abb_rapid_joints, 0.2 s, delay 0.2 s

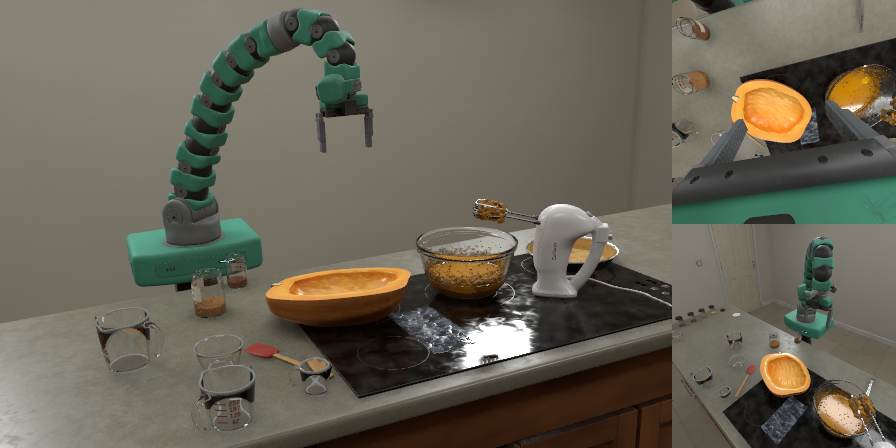R joints -44 10 3 11 -5 36 39, 456 340 388, 0 0 -100, 0 100 0, 110. Torso joints 395. Camera 1940 -242 627, -91 33 -27, 36 93 -6
MoveAbsJ [-43.7,9.6,2.9,10.7,-5.3,36.0,39.2], vmax, fine, tool0;
g_MoveTo 110.0;
Set_torso [395.1];

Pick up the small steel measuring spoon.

MoveAbsJ [-41.8,9.4,1.9,11.7,-3.4,34.9,39.1], vmax, fine, tool0;
Set_torso [391.9];
